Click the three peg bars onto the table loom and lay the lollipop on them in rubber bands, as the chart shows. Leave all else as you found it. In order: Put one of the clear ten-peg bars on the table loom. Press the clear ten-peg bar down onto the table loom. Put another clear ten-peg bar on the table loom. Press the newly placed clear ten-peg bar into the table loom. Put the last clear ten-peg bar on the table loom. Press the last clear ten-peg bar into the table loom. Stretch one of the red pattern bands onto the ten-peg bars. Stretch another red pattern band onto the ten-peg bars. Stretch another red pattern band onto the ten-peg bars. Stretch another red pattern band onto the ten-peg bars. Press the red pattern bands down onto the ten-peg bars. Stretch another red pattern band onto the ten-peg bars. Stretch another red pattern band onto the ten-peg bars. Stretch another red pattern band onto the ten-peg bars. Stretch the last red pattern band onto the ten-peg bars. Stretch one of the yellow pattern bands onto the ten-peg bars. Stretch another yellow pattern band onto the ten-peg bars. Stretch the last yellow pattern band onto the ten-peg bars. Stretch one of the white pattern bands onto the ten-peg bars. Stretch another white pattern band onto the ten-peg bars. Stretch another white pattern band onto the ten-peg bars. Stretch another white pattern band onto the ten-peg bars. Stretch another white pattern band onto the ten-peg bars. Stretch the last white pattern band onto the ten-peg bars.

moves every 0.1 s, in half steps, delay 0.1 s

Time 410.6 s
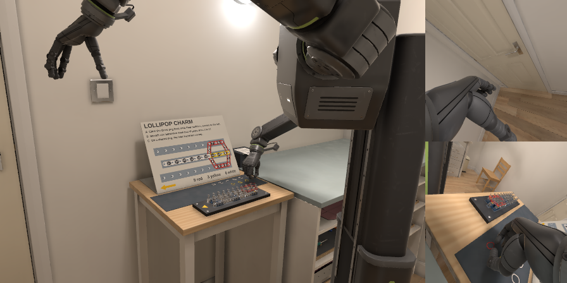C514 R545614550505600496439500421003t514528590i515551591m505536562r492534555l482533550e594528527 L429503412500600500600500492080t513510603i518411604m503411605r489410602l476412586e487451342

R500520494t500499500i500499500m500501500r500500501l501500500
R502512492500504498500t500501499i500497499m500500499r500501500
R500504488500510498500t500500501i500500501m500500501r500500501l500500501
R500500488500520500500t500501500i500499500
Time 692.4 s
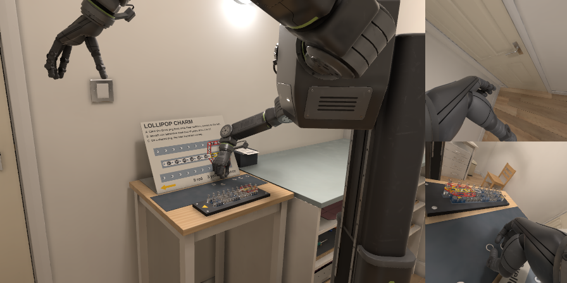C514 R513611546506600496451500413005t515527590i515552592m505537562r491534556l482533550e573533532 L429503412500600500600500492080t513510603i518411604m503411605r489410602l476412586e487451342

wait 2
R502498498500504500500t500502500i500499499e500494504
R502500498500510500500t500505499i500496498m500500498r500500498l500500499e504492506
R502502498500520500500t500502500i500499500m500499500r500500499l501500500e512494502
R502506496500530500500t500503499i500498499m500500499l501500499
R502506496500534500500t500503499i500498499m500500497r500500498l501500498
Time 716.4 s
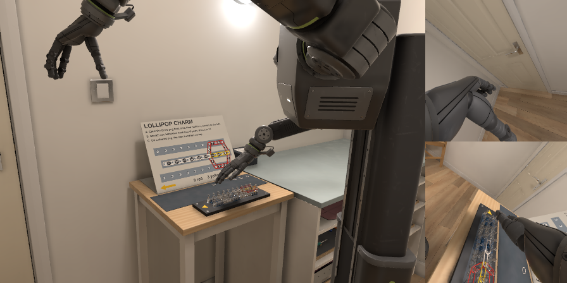C514 R525600506500600501403500475021t549586563i521616586m504624591r486616588l465599575e615528507 L429503412500600500600500492080t513510603i518411604m503411605r489410602l476412586e487451342

Rt489485514i502480513m501413477r505420493l510450507
Rt482483512i502484510m501432455r506424460l515433481
Rm501471456r503456452l513449462
Rt490494503i500494503l507480464
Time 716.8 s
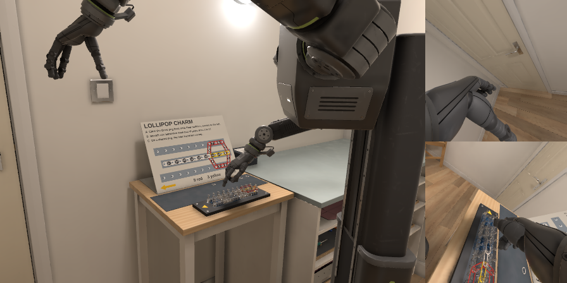C514 R525601506500600501403501475000t537573577i524598599m504537579r491541585l474552584e615528507 L429503412500600500600500492080t513510603i518411604m503411605r489410602l476412586e487451342

Rt497497501l503499482
Rt499498501m500500495r500500495l501500494
R504498500500498500500m500501496r500501496
R506498504500494498500
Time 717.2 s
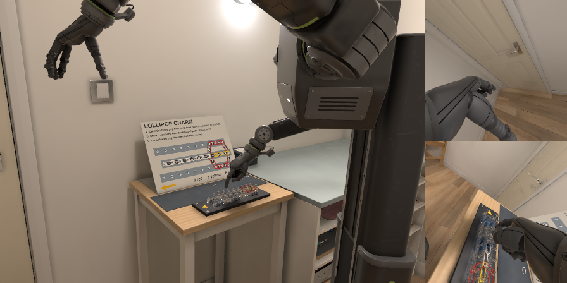C514 R525601506500600501403500475000t528567579i524592602m505533557r492530553l482531547e615528507 L429503412500600500600500492080t513510603i518411604m503411605r489410602l476412586e487451342

R510498512502484496500t500499500r500501498e492484526
R516498522504474492500e489480534
R522496528506466488500e487480538
R525494532506462486500e485484534
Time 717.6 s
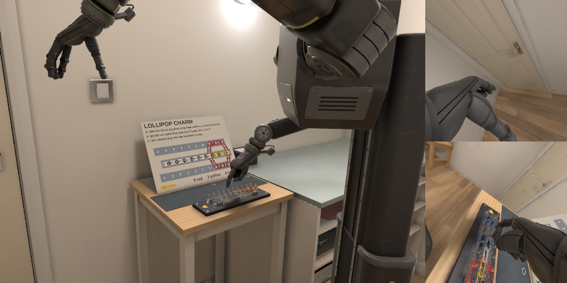C514 R526600508502600502405503468000t528566580i524592602m505534554r492531550l482531546e614525511 L429503412500600500600500492080t513510603i518411604m503411605r489410602l476412586e487451342

R524496530506464486500e486490528
R520496526504470488500e486494520
R516502518502478492500e490502510
R510510512502486494500e494510500
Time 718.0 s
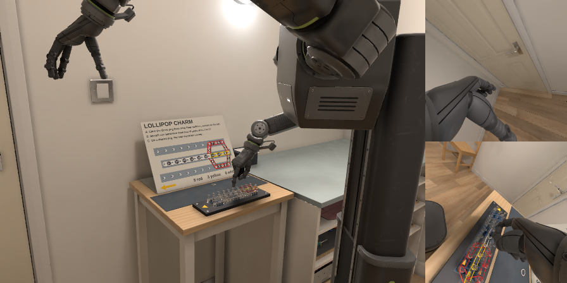C514 R530600513509599506414511449000t528566579i524592602m505534554r492531549l482531546e612523515 L429503412500600500600500492080t513510603i518411604m503411605r489410602l476412586e487451342

R506518504502492498500e494516494
R504520500e494518492
R502520500500498500500
R500518502
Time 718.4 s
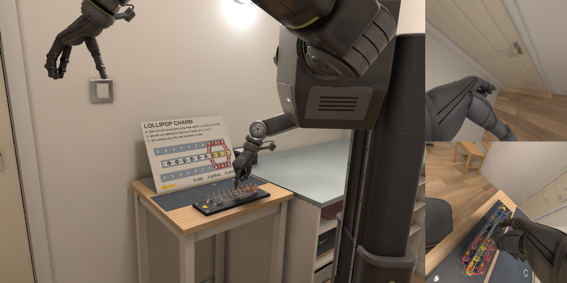C514 R532602515511599507418513444000t528566579i524592602m505534554r492531549l482531546e610525515 L429503412500600500600500492080t513510603i518411604m503411605r489410602l476412586e487451342

R498514508
R500508514
R504506518
R510504518
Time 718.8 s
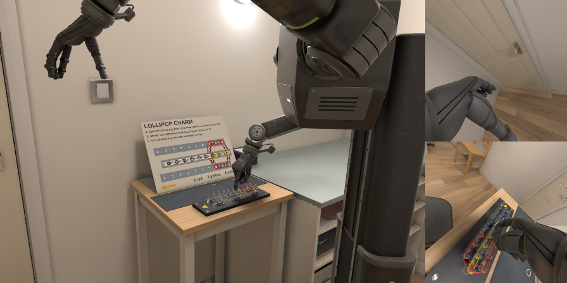C514 R531605516511599507419513444000t528566579i524592602m505534554r492531549l482531546e609526515 L429503412500600500600500492080t513510603i518411604m503411605r489410602l476412586e487451342

R514502514
R520502510e510500488
R522502504e512508478
R518504500i500496502e512514474
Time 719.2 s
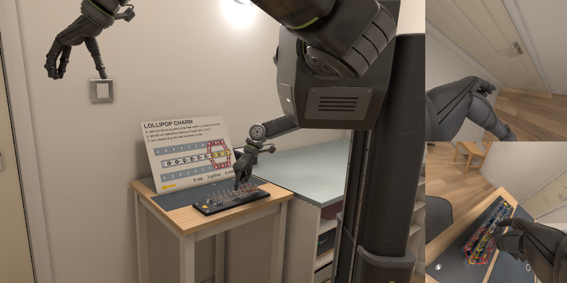C514 R532606518511599507418513444000t528566579i524595601m505534554r492531549l482531546e610526515 L429503412500600500600500492080t513510603i518411604m503411605r489410602l476412586e487451342

R510502498i501495502e506514480
R496502498i501495502
R488500496i502496501
R482500492i502496501
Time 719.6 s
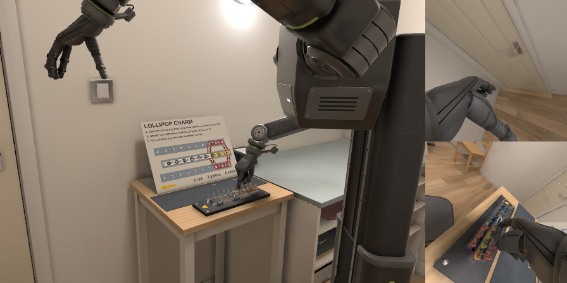C514 R534606519511599507418513444000t528566579i523594602m505534554r492531549l482531546e611528512 L429503412500600500600500492080t513510603i518411604m503411605r489410602l476412586e487451342

R484498486i501497501
R488498480
R494496478
R502494478
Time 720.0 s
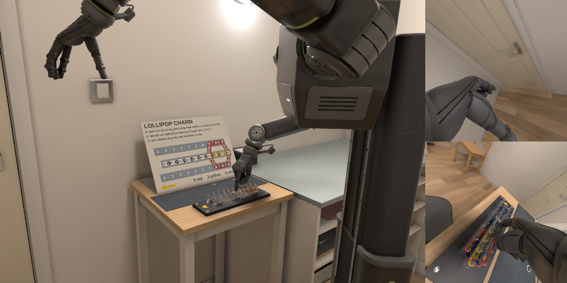C514 R531606518511599507418513444000t528566579i524589603m505534554r492531549l482531546e609529512 L429503412500600500600500492080t513510603i518411604m503411605r489410602l476412586e487451342

R506486484i502501499
R506472488i503501499
R502464494i501501499
R498462494500504502500e512498488
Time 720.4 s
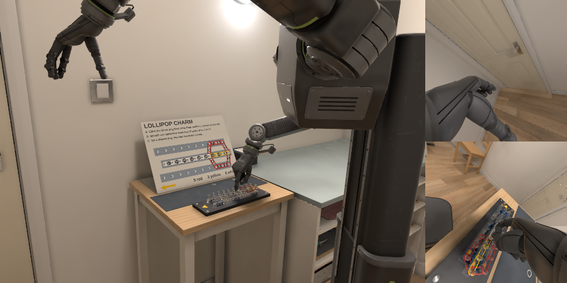C514 R531604515511599507418513444000t528566579i525590602m505534554r492531549l482531546e610529512 L429503412500600500600500492080t513510603i518411604m503411605r489410602l476412586e487451342

R494472490498512504500i499502500e513516464
R488484480496522508500e513532444
R482494472494532512500e513536434
R479502466494536514500e511538430
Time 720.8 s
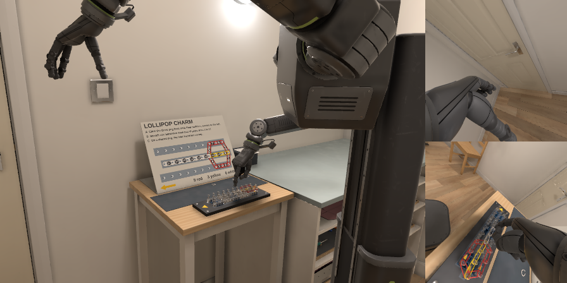C514 R530599513510599506415511448000t528566579i525593602m505534554r492531549l482531546e613530507 L429503412500600500600500492080t513510603i518411604m503411605r489410602l476412586e487451342

R479504466494536514500
R482506470496532512500
R486504476496526510500
R490502482496518506500
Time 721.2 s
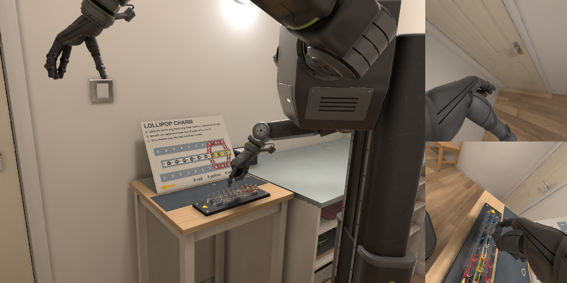C514 R527600508503600501406503466000t528566579i524593602m505534554r492531549l482531546e614536496 L429503412500600500600500492080t513510603i518411604m503411605r489410602l476412586e487452342

R494500490498512504500
hold
hold
hold
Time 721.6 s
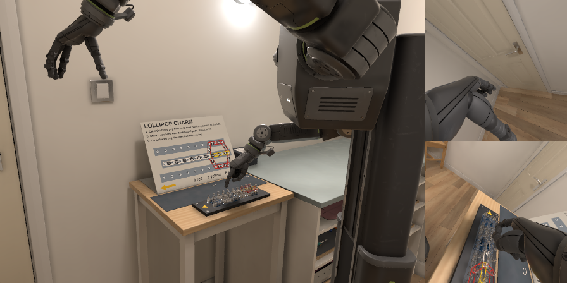C514 R525600506500600500403500475000t528566579i524593602m505534554r492531549l482531546e614538491 L429503412500600500600500492080t513510603i518411604m503411605r489410602l476412586e487452342

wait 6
Rt500498502i499500500
Rt499486514i496499501m500500501
Rt495464525i492498502m500501504r500501501l500501501
Rt490437524i491497502m500501506r500501504l500501502
Rt488438512i493497501m501501505
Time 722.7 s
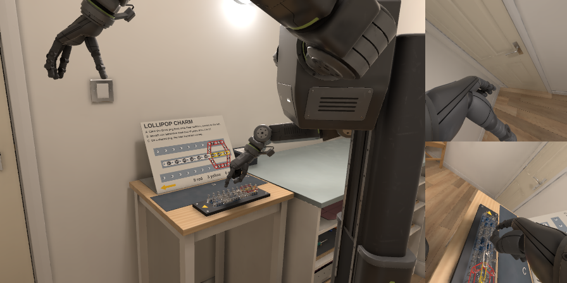C514 R525600506500600500403500475000t527554592i521592603m505534555r492531550l482531546e614538491 L429503412500600500600500492080t513510603i518411604m503411605r489410602l476412586e487452342

Rt489454500i496498500m501501504l500501503
Ri498499500m500502503r500502503l501501503
hold
hold
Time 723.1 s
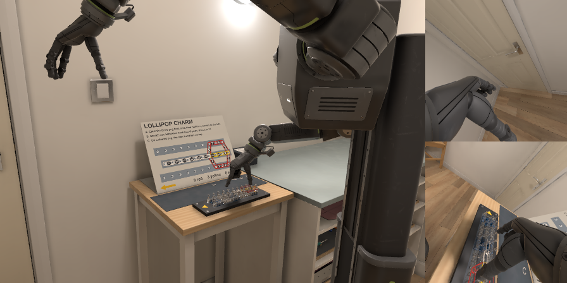C514 R525600506500600500403500475056t514493604i514587605m505536561r492533554l482532549e614538491 L429503412500600500600500492080t513510603i518411604m503411605r489410602l476412586e487452342

R496500510500502500500t499506501i499496501
R486502526498506500500t500511498i500491496
R471504554498514500500t500515492i500488491
R457506581496522500500t500514487i500491489
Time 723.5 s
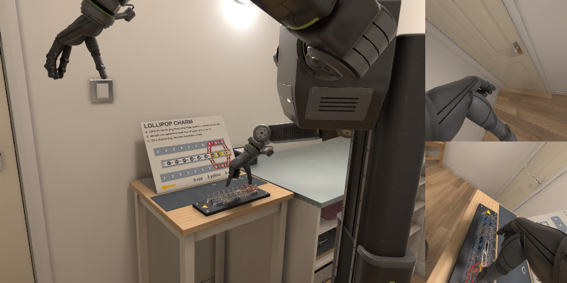C514 R524601508500600499403500476052t513495604i513582606m505537562r492534555l482533550e614538492 L429503412500600500600500492080t513510603i518411604m503411605r489410602l476412586e487452342

R446508603496526500500t500510488i500491488
R442508613494530500500t500511493i500490493
R444506611494528500500t501510497i501490496
R448506601496526500500t501512499i501490499
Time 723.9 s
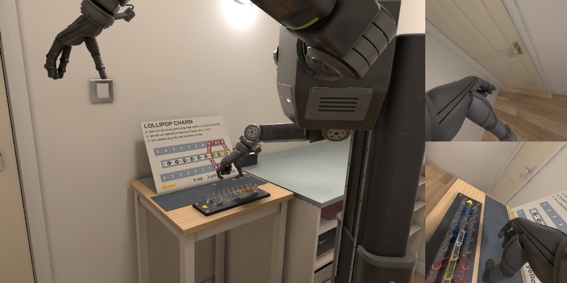C514 R516602522500600496401500489029t513511591i513567592m505537562r492534555l483533550e605543499 L429503412500600500600500492080t513510603i518411604m503411605r489410602l476412586e487452342

R457508585498522500500t501510500i501488500
R465514569498518500500i501495500e446518523
R475526552500512500500i500495500
R481536538t500503500i500497500
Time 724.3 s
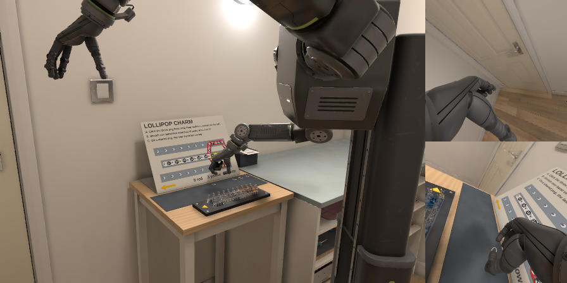C514 R508604538500600493400500502010t514523591i514555591m505537562r492534555l483533550e595547507 L429503412500600500600500492080t513510603i518411604m503411605r489410602l476412586e487451342

R488536524502504500500t499495499i500497499l500500499
R492528514t500497500i500498500l499500500
R498516506t500501500i500500501l499500500
Rt501503500i501498500m500500499r500500499l500500499
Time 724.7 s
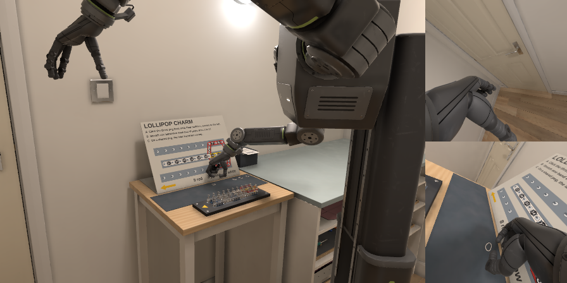C514 R505610543500600493400500506010t514522590i515553591m505537562r492534555l482533550e589549508 L429503412500600500600500492080t513510603i518411604m503411605r489410602l476412586e487451342

R502502500t500501500i500499500m501500500r499500500l501500500
Rt500500499
Rt500503499i500497499m500500499r500500499l501500500
Rt500502500i500501500m500500501r500500501
Ri500498499m499500500r501500500
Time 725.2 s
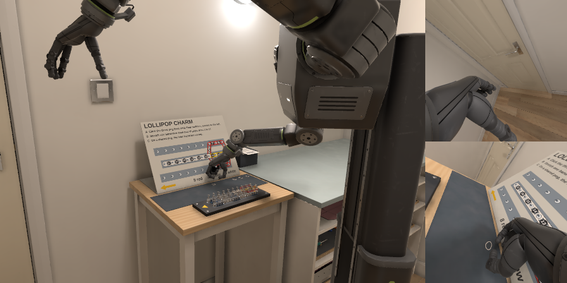C514 R505611544500600493400500506006t514525590i515551591m506537561r491534555l482533550e588549508 L429503412500600500600500492080t513510603i518411604m503411605r489410602l476412586e487451342

Ri500501501m500500501r500500501l500500501
hold
hold
Ri500501500
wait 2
R500506496i500499500
R498516494t500503499i500496499m500500499r500500499l500500499
R496526494t500502500i500498500m499500500
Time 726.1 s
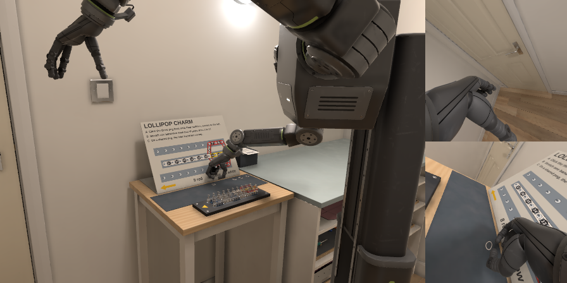C514 R505612544500600493400500506006t514526590i515552592m505537562r492534556l482533550e588549508 L429503412500600500600500492080t513510603i518411604m503411605r489410602l476412586e487451342

R496530494i500499499
R498526496t501503499i501497498m500500499r500500498l500500499
R502522496t500500501i500499500m500500501r500500501l500500501
R506512490t500501499i500498499m501500500r500500501l501500500
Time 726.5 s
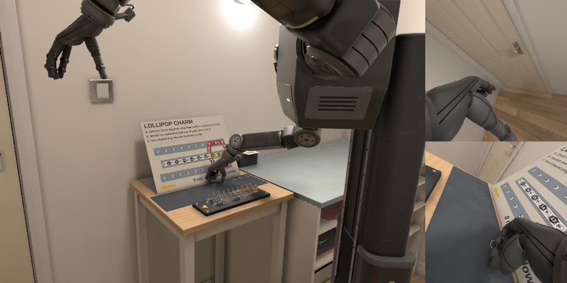C514 R504616543500600493400500506001t515529590i516549590m505536561r492534554l482533549e586551507 L429503412500600500600500492080t513510603i518411604m503411605r489410602l476412586e487451342

R512506484500502500500t500500501i500500502m500500501l500500501
R516500480500506500500t500501500i500499500
R518498476500510500500t500504499i500497499m500500498r500500498l500500498
R518500474500512500500t500501500i500499500m500500501r499500500l501500500
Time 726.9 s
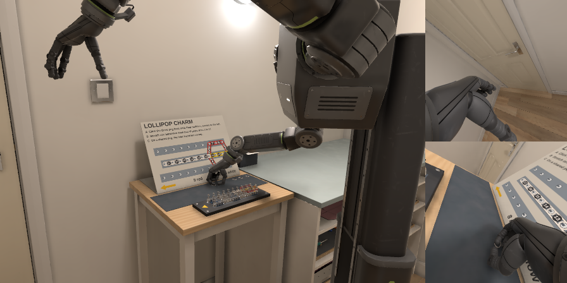C514 R505618541499600493400500508001t515530590i515550592m505536562r492534556l482533550e587551505 L429503412500600500600500492080t513510603i518411604m503411605r489410602l476412586e487451342

R516498476500512500500m500500501r500500501
R510492486r500500501l500500501
R506486492
R502480500500502502500
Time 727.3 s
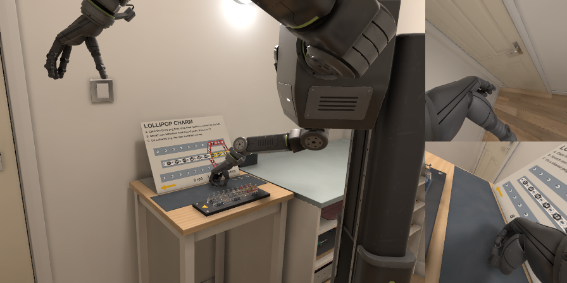C514 R507617538499600493401500514000t515531590i515549592m505536563r492534556l482533550e590552501 L429503412500600500600500492080t513510603i518411604m503411605r489410602l476412586e487451342

R500480500
R500486500
R502492498500500500500
hold
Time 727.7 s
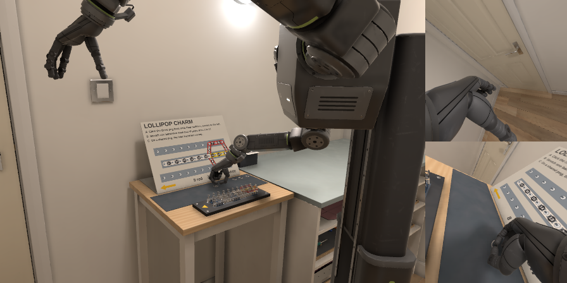C514 R507615538498600493401499514000t515530590i515549592m505536563r492534556l482533550e591551501 L429503412500600500600500492080t513510603i518411604m503411605r489410602l476412586e487451342

hold
hold
R500498500500496500500t500496500i500503500
R500496500500490500500
R500496500500480500500
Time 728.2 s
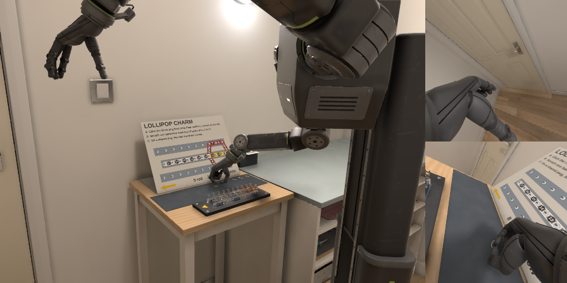C514 R507614538499600493401500514000t515530590i515549592m505536563r492534556l482533550e591551501 L429503412500600500600500492080t513510603i518411604m503411605r489410602l476412586e487451342

R500496502500470500500
R500496502500462500500
R498494504500456500500
R498492502500452500500
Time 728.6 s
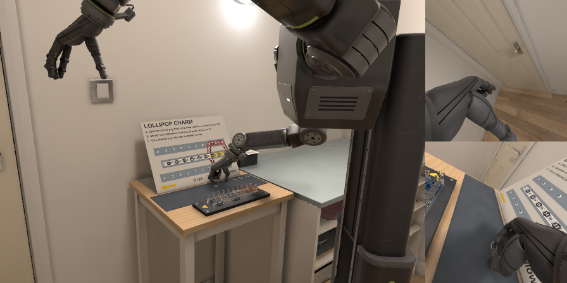C514 R507614538500600493400500496005t515527590i515552592m505536563r492534556l482533550e591549506 L429503412500600500600500492080t513510603i518411604m503411605r489410602l476412586e487451342

R498492502500452500500
R498492502500452500500
R498494504500452500500
R498494502500452500500
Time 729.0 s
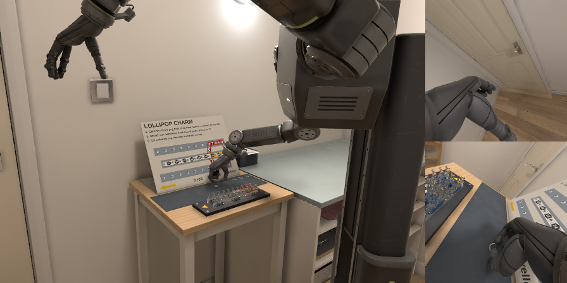C514 R507613539502600494405500469005t515526590i515552592m505536563r492534556l482533550e587546514 L429503412500600500600500492080t513510603i518411604m503411605r489410602l476412586e487451342

R498494502500452500500
R498492502500452500500
R498492502498452500500
R498494502498452500500e459484535
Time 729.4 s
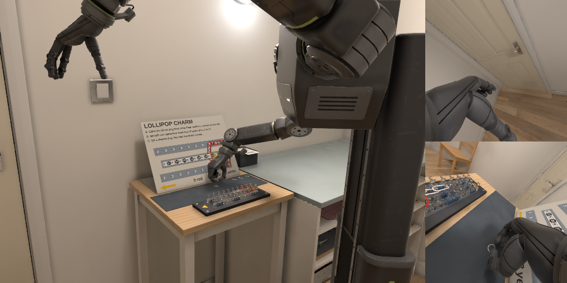C514 R506612540504600494417500444005t515526590i515552592m505536563r492534556l482533550e581544519 L429503412500600500600500492080t513510603i518411604m503411605r489410602l476412586e487451342

R498494502500452500500e459476541
R498492502500452500500e459470545
R500492502500452500500e457468543
R500492502500454500500e455468539
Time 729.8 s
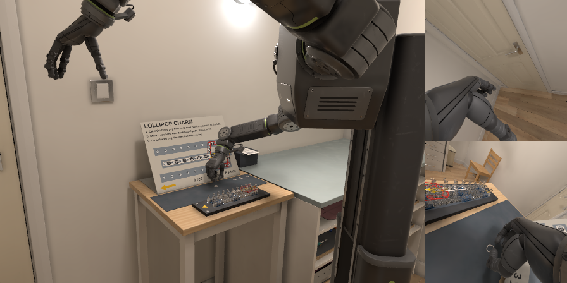C514 R506612540505600495434500425005t515526590i515552592m505536563r492534556l482533550e575541526 L429503412500600500600500492080t513510603i518411604m503411605r489410602l476412586e487451342

R498494502500458500500e457472533
R498494502500464500500
R500494502500470500500e468482519
R502496502500480500500
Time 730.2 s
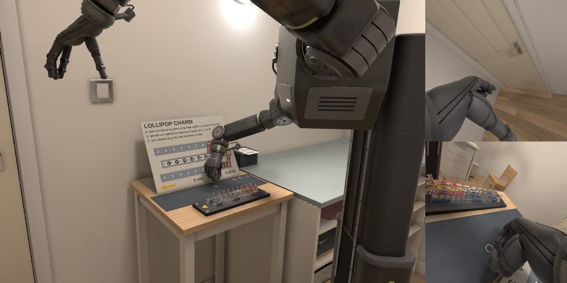C514 R505611541506600496456500410005t515526590i515552592m505536563r492534556l482533550e568536531 L429503412500600500600500492080t513510603i518411604m503411605r489410602l476412586e487451342

R502496498500486500500e482486512
R502498498
hold
hold
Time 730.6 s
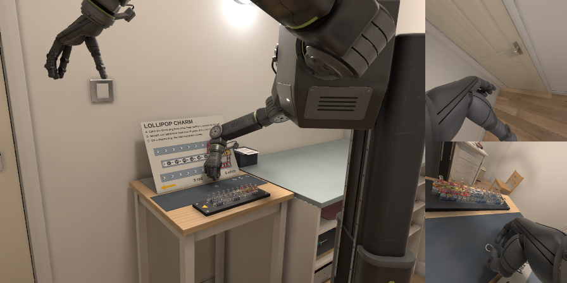C514 R505611541506600497464500407005t515526590i515552592m505536563r492534556l482533550e565534533 L429503412500600500600500492080t513510603i518411604m503411605r489410602l476412586e487451342

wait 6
R500508498t500501500i500499500
R500518496t500504499i500496499m500500498r500500499l500500499e486504498
R500526496t500503500i500498500m500500499r500500499l501500500e480506496
R500528498i500499499e478506496
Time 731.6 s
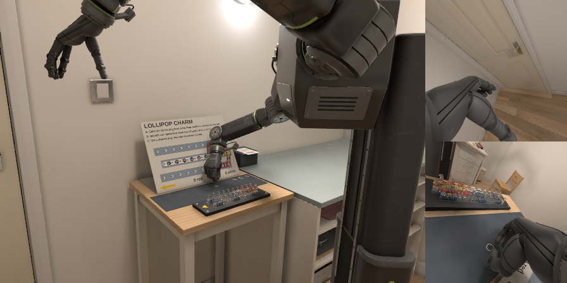C514 R505612541507600497464499407004t515527590i515551592m505536563r492534555l482533550e564534533 L429503412500600500600500492080t513510603i518411604m503411605r489410602l476412586e487451342

R500526498t500503499i500497499m500500499r500500498l500500499e480506496
R500520498t500498500i500499500m500500501r500500501l500500501e484504498
R500512498502500500500t500501499i500497499m500501500r500501500l500500499
Rt500500501i500501501m500500501r500500501l500500501
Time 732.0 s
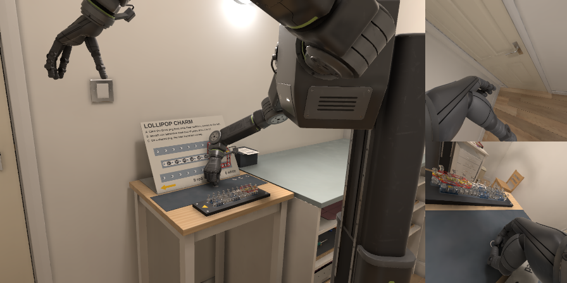C514 R505617541506600497464499407000t515530589i515548591m505536561r492534554l482533549e561535533 L429503412500600500600500492080t513510603i518411604m503411605r489410602l476412586e487451342

hold
R502498498t500500501
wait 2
Rt500503500i500497500
Rt500505500i500495500
